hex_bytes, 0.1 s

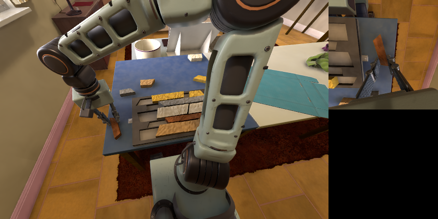R -225 411 244, 0 100 0, -89 0 -45, 25. Base. Camera 1252, 0 81 59, 100 0 0

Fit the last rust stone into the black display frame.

82E7AC7477FB800737E7C800800800
